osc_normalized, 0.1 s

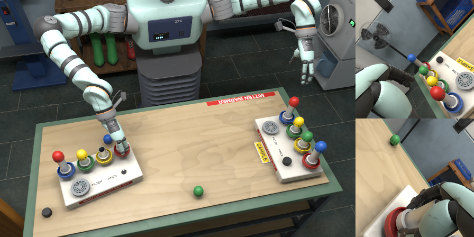R 621 -262 951, -1 1 -100, 96 27 0, 28, tips 13 19 104, 21 59 105, 5 60 105. L 553 361 1112, 0 0 -100, -100 0 0, 81, tips 13 10 103, 18 -89 104, 3 -90 105. Base. Camera 1205 -187 1806, -61 12 -79, 20 98 0

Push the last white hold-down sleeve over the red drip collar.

[0.000, 0.000, 0.000, 0.000, 0.000, 0.000, 0.28, 0.000, -0.023, 0.003, 0.003, 0.011, 0.004, 0.000, 0.014, 0.004, 0.000, 0.000, 0.000, 0.000, 0.000, 0.000, -1.00, 0.000, 0.000, 0.000, 0.000, 0.000, 0.000, 0.000, 0.000, 0.000, 0.000, 0.000, 0.000]
